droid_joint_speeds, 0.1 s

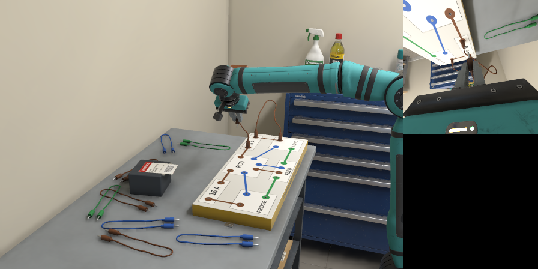R joints 28 2 95 -40 83 93, 542 -418 179, -27 -58 -77, 90 -43 0, 12. Base. Camera 721 1123 703, -3 -93 -35, -100 4 -1

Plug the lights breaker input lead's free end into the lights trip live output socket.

[-0.26, 0.13, 0.26, -0.49, 0.49, 0.80, 1.00, 0.000, 0.000, 0.00]
